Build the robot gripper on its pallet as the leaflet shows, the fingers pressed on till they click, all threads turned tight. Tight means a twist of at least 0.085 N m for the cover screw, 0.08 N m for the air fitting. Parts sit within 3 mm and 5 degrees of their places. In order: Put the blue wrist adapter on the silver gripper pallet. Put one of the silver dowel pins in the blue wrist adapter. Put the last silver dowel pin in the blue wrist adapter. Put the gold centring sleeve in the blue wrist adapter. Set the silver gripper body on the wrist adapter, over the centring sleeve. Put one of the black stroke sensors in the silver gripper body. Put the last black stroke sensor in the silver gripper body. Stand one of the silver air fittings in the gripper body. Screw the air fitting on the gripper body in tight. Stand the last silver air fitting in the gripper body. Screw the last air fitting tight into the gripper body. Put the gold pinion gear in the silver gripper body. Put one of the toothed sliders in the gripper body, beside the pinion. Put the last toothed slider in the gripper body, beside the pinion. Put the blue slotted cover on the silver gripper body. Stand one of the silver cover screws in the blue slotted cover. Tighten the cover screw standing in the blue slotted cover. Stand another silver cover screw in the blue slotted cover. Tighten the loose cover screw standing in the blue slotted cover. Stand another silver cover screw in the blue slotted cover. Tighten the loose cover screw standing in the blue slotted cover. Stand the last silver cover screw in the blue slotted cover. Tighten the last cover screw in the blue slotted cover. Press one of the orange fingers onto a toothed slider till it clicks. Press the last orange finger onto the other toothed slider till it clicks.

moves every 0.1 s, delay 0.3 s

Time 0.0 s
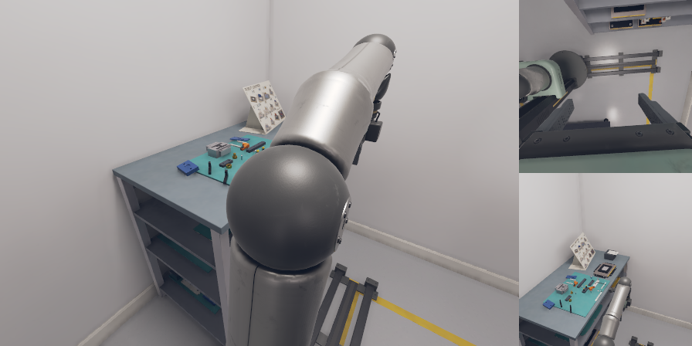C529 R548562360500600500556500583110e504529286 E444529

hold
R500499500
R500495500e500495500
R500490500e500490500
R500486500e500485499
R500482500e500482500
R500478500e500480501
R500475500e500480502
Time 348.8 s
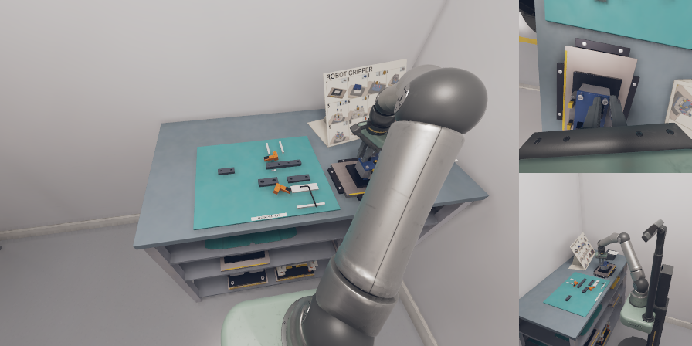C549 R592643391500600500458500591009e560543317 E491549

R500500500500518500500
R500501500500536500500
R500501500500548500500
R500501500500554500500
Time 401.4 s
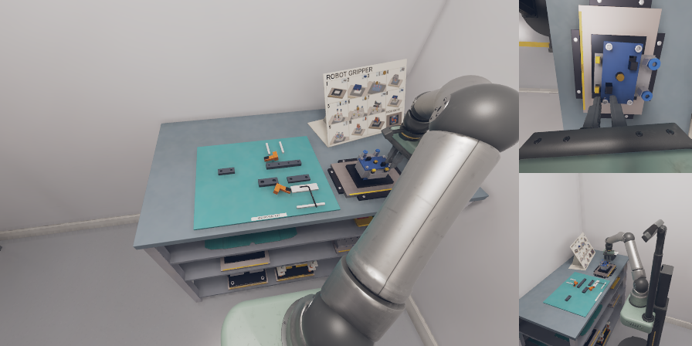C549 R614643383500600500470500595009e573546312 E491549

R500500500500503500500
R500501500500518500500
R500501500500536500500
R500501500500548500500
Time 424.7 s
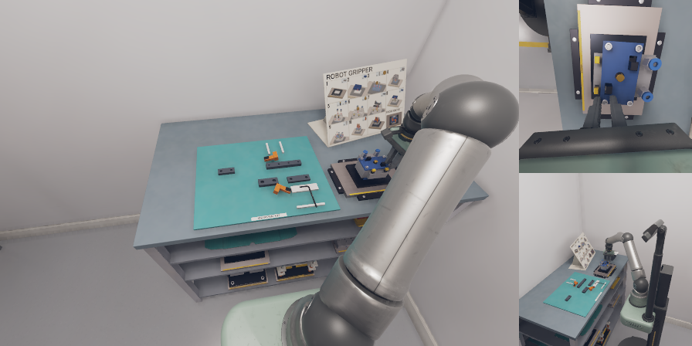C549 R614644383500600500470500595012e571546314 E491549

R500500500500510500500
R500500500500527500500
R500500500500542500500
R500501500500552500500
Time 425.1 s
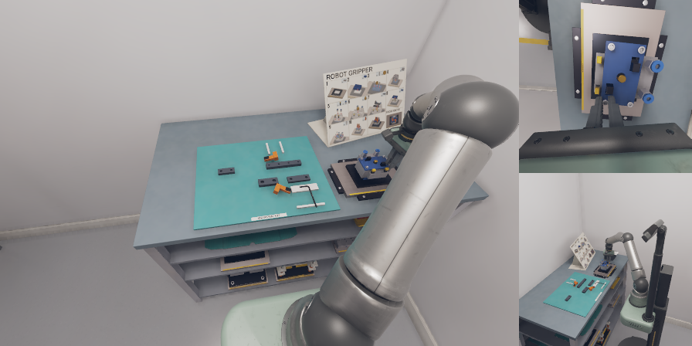C549 R614644383500600500475500597009e571546314 E491549

R500501500500556500500
R500501500500557500500
R500501500499558500500
R500501499499558500500
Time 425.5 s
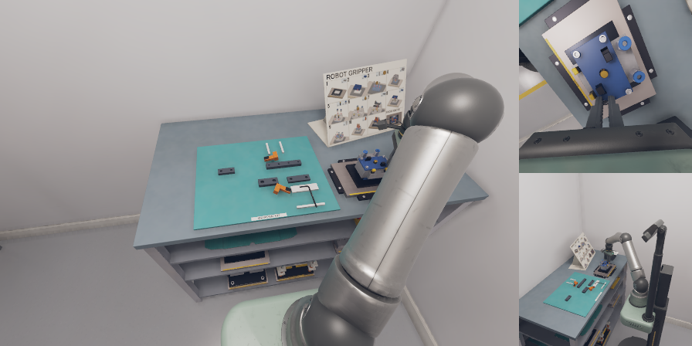C549 R614644383500600500547500588009e566546317 E491549

R500501500500557500500
R500501500500557500500e485504511
R500501500500558500500
R500501500500557500500
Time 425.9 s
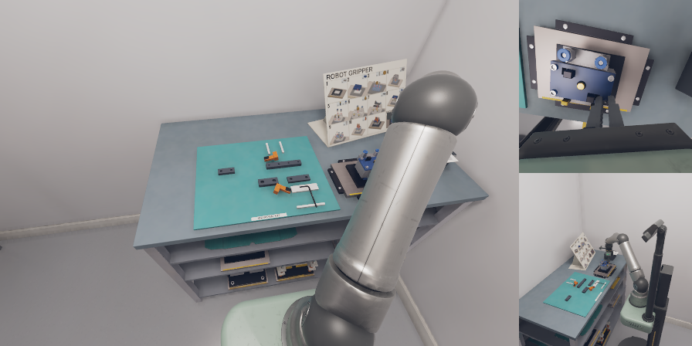C549 R614644383500600500600500509009e561547321 E491549

R500501500500557500500
R500501500500558500500
R500501500500558500500
R500502499500558500500
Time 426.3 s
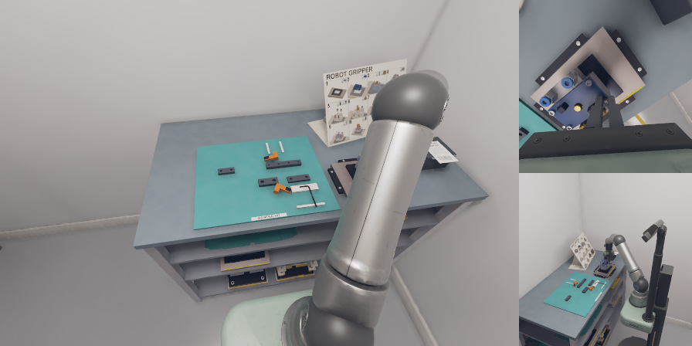C549 R614644383500600500578500437009e555549326 E491549

R500502499500558500500
R500502500500558501500
R500502500500554501500e487511513
R500502500499548500500
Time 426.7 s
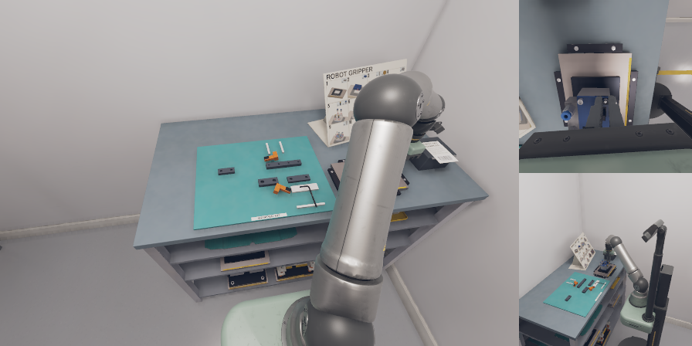C549 R614644383500600501490501401009e549551330 E491549

R500502500499535500500
R500502500500516500500
hold
R500502500500500500500
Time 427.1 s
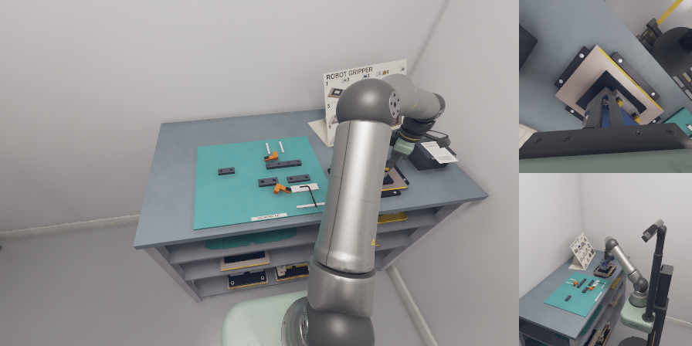C549 R614644383500600500434500425009e545555334 E491549

hold
R500502500500499500510
R500502500500499500506
hold
hold
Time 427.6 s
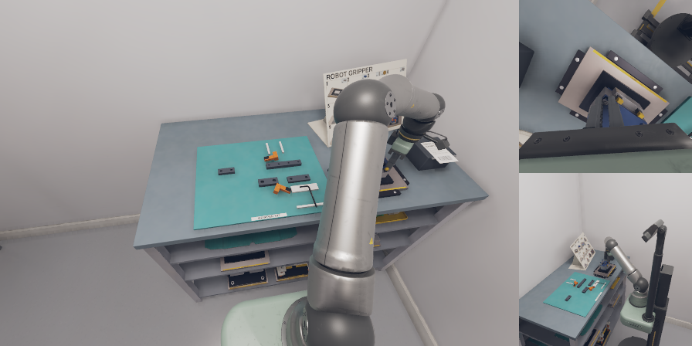C549 R614644383500600500433500426013e544555334 E491549

R500496500
R500486500
R492480502500498499500
R478481505500496498500
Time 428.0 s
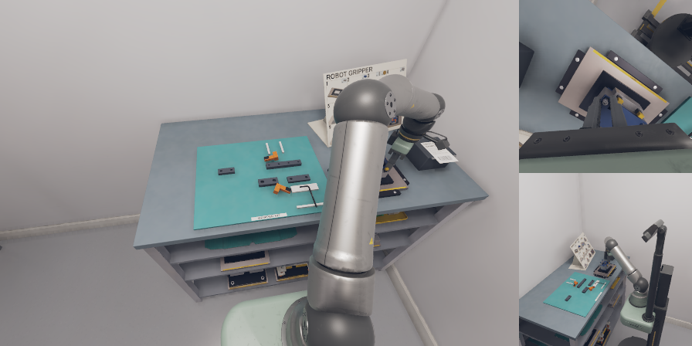C549 R614643383500600500433500425015e544555334 E491549

R464485508500493497500
R456489510500491496500
R450493511500489495515
R448496512500488495500
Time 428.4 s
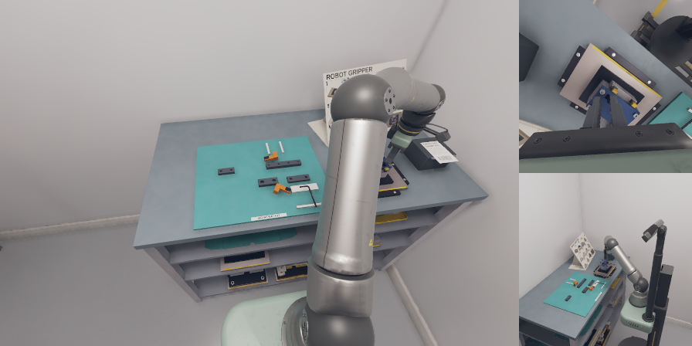C549 R608636385502600500437501423015e537550330 E491549

R449496512500488495500
R449497512500488494500
R448498512499489494500
R447499512499489495500
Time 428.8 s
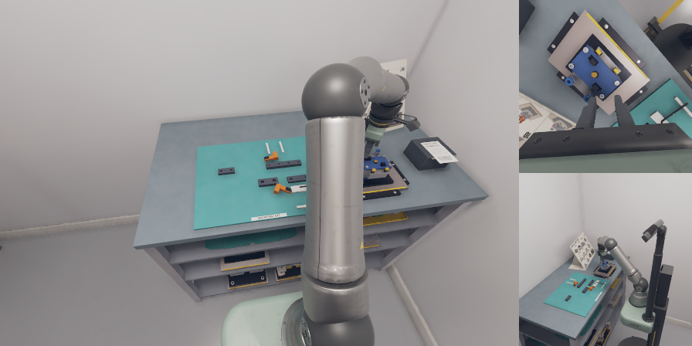C549 R586633390509600502451506413030e522544324 E491549

R448500512499489495500e469502492
R449501512498488495500
R448502512498488494500
R449502512498489494500
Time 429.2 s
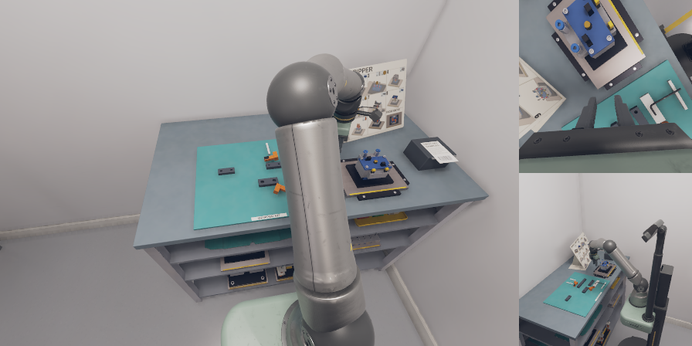C549 R560632396518598503470509405030e508543320 E491549

R448503512498489494500
R448506512498489495500
R448508512498489495500
R450511512497489494500
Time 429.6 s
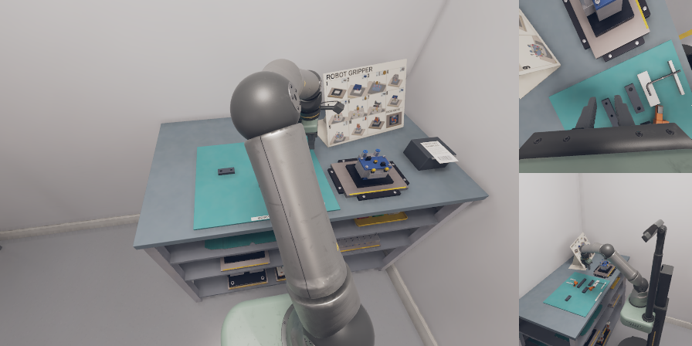C549 R540633401526597504485508401030e496546317 E491549

R453516511497489494500
R459521509497490495500
R469525507497492496500
R480529505498494497500
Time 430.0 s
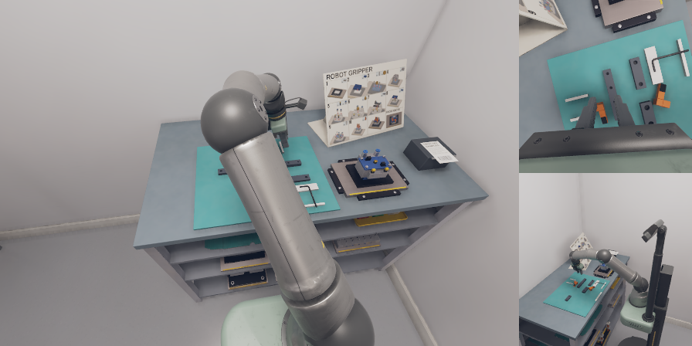C549 R515638406534594505505504400030e485554318 E491549

R490528503499496498500
R497524501500498499500
R500517501
hold
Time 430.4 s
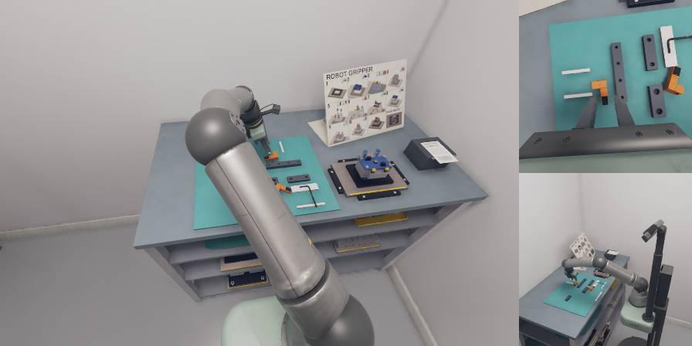C549 R505648408538592506514500401030e479562321 E491549

R501501500
hold
hold
R500506500
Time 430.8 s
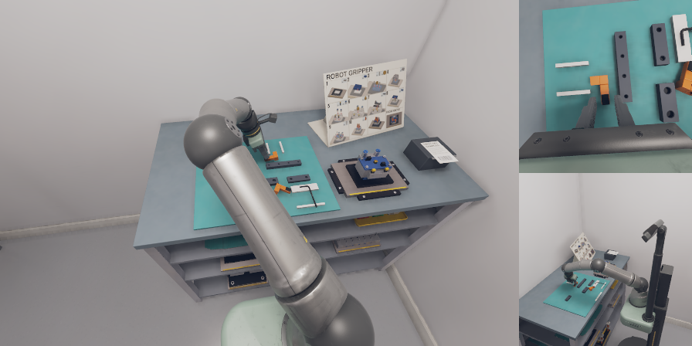C549 R505654409539592506515500401030e478564322 E491549

R501513501499500501500
R502515501
R503513500
R501511499
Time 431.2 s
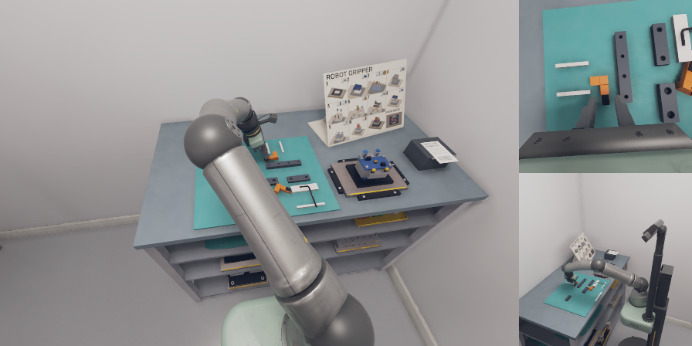C549 R505656409538592506515500401030e478566323 E491549

R501508500
hold
R500501500
R500500501500500500470
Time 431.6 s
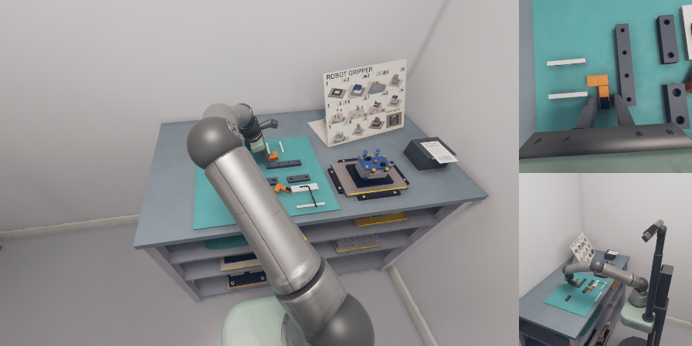C549 R506662409538592505515499401030e478568325 E491549

hold
R500500500
hold
R500499500
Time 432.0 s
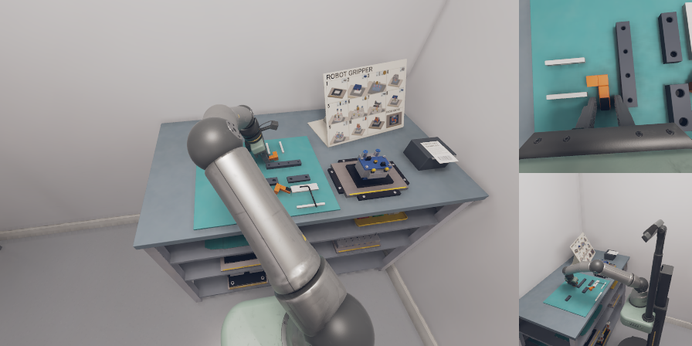C549 R506662409538592505515499401016e478568325 E491549

R500495500
R500489500
R500485500
R500485500
R500491500
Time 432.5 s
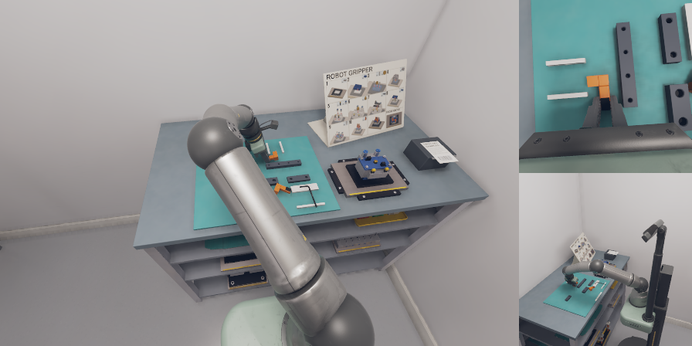C549 R506661409538592505515499401016e478567324 E491549

hold
hold
hold
R500486500498494498500
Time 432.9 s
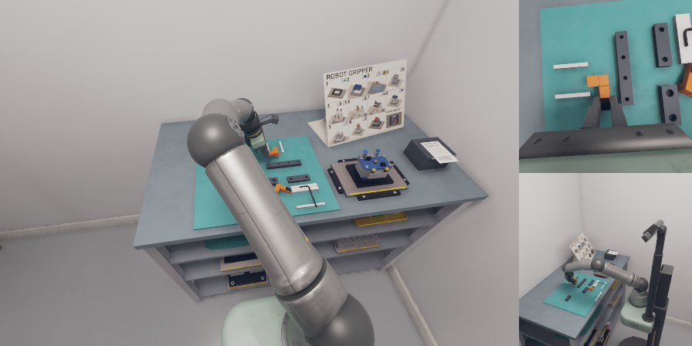C549 R506656409538592505515499401016e479565323 E491549

R501472500495486495500
R504463499491478491500e500489490
R507460499487473488500
R511459499485470486500
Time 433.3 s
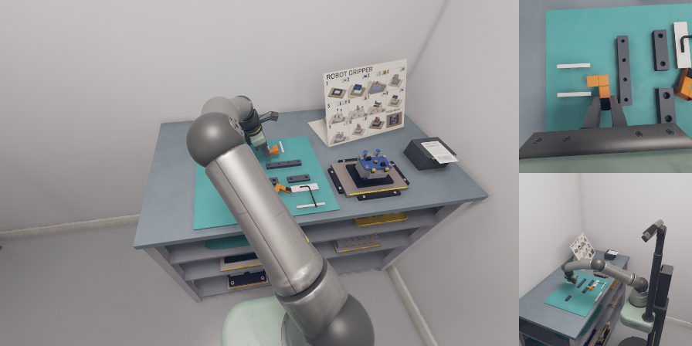C549 R507648409542591506530493405016e479562322 E491549

R516460498483470486500
R522464497481471486500
R528468498481472486500
R534474497480472486500
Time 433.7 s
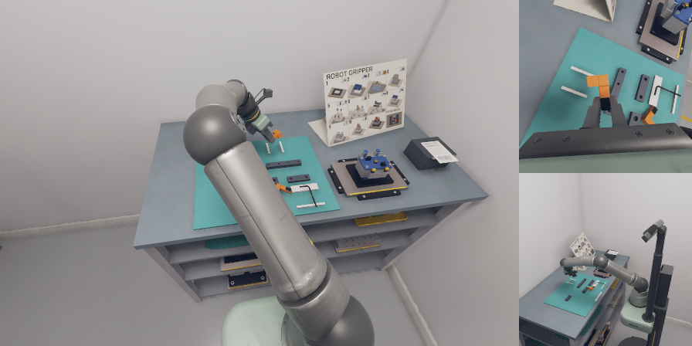C549 R511632408554584508560467427016e481556317 E491549

R537480496478473486500
R540485496477475485500
R542489496476476485500
R542493495475476485500
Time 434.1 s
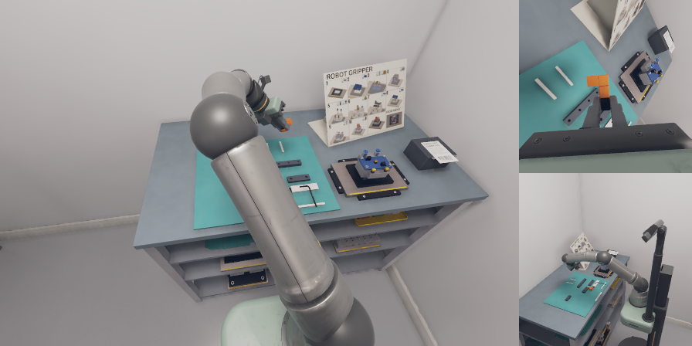C549 R525620407567573509573437472016e486550315 E491549

R543495495474477485500
R543497495473479485500
R543499496473481485500
R542501496472482485500
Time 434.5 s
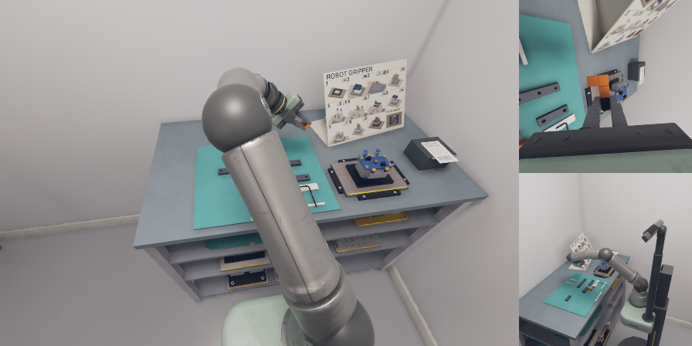C549 R547616405580558511553421531016e491547315 E491549

R542502495471482485500
R543502495470484485500
R543503495470486485500e504508512
R542505496469487485500e503510514
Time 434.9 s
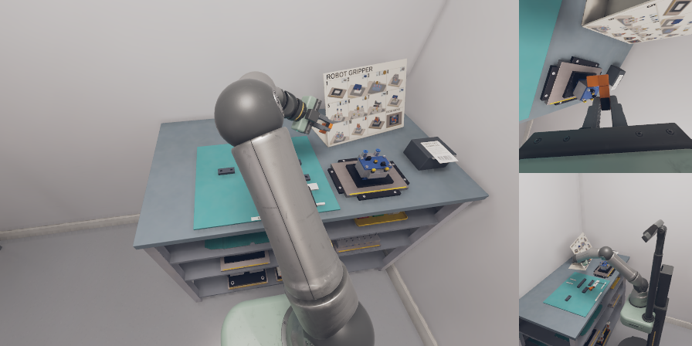C549 R563616403588546512525433570016e495547318 E491549

R541506496469488485500e504511515
R539507496472490487500e505513515
R534509496477492489500
R525511497484495492500
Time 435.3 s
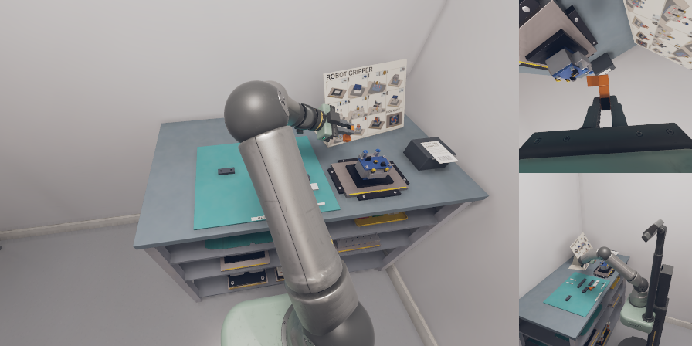C549 R585619401595529512495477597016e497551324 E491549

R518513497490498495500
R512511496495499498500
R508507495
R504503496
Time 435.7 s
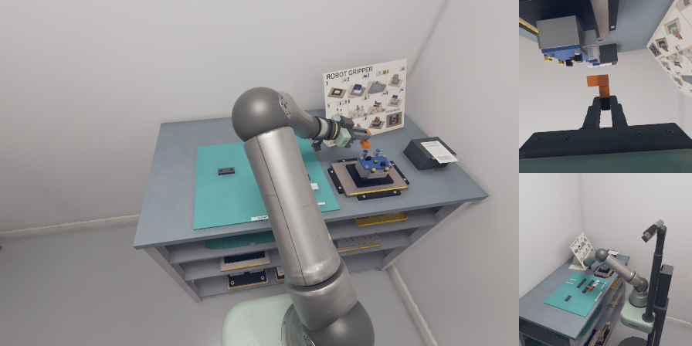C549 R594623399597521512488499599016e499557330 E491549

R501502499500500500500
hold
R499500500
hold
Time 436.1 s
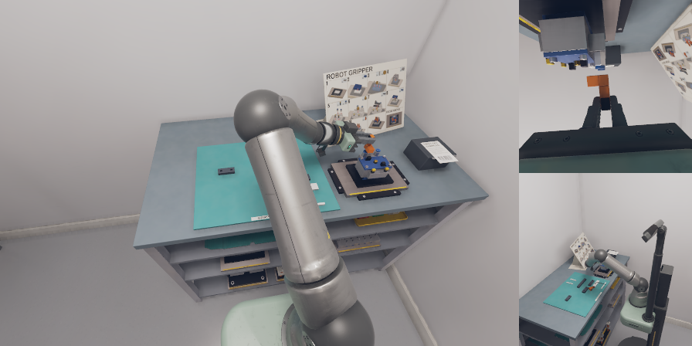C549 R597625398597521513487500599016e499558331 E491549

hold
R503495497
R507490494
R513493488
R518498484500501499500
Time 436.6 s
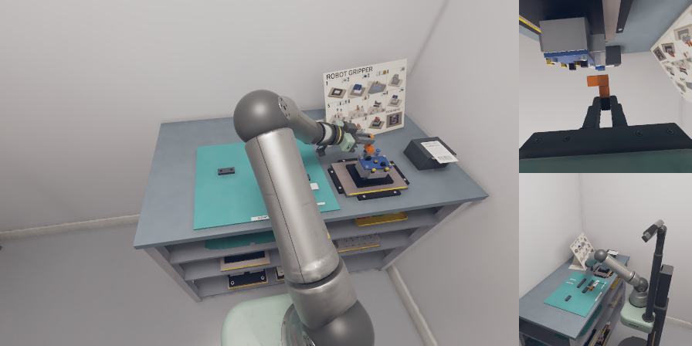C549 R598624397597521513487500599016e499557330 E491549

R519503483
R517506484
R512508488501501500500
R508510493
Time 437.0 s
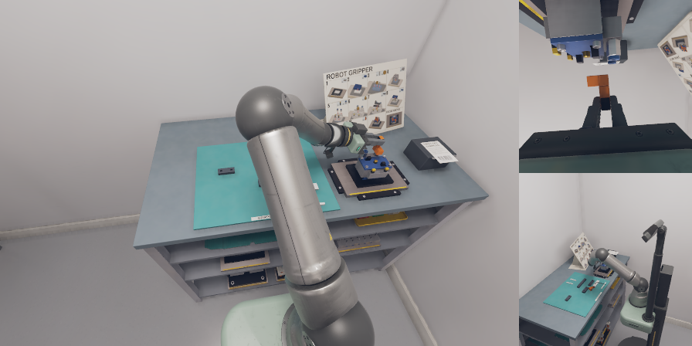C549 R604623391597520512488500599016e501556330 E491549

R504509497
R501507498
R500504500
hold
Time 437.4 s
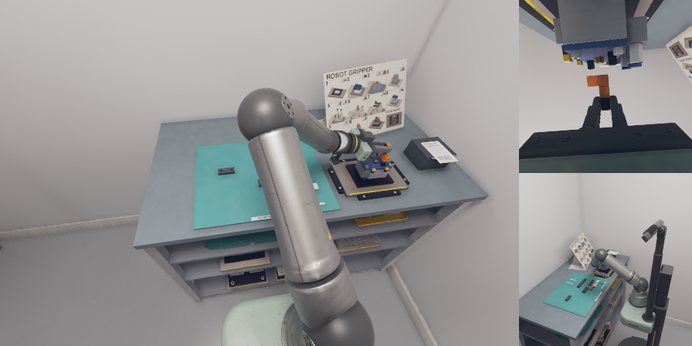C549 R608627388597520511489499599016e501558332 E491549

R500500500
hold
hold
hold
R500501500
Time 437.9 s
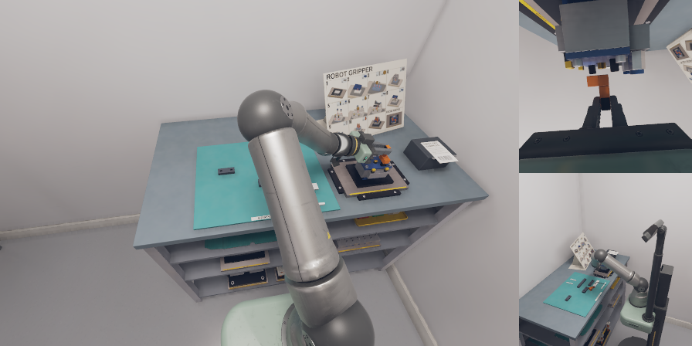C549 R608628388597520511489500599016e501559332 E491549

R500502500
R500503500
R500504500
R500505500
R500504500
R500502500
